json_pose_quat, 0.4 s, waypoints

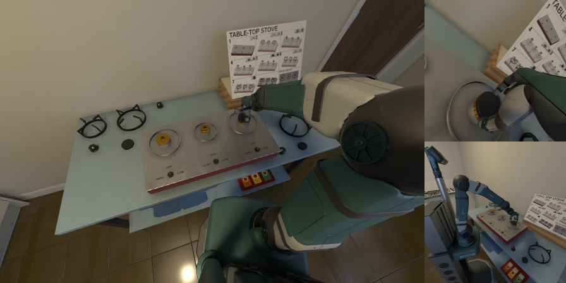R 508 103 129, 0 -1 -100, 98 21 -1, 36, tips 15 11 124, 15 79 126, 6 45 63. Base. Camera 9 183 658, 54 8 -84, 14 -99 0
{"arm": {"position": [0.508, 0.103, 0.129], "rotation": [0.003, 0.628, 0.778, -0.007], "gripper": 0.036, "thumb": [0.015, 0.011, 0.124], "index": [0.015, 0.079, 0.126], "middle": [0.006, 0.045, 0.063]}, "base": [0.000, 0.000, 0.000]}

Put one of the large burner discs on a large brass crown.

{"arm": {"gripper": 0.048, "thumb": [0.015, 0.002, 0.125], "index": [0.016, 0.089, 0.126], "middle": [0.006, 0.044, 0.068]}}
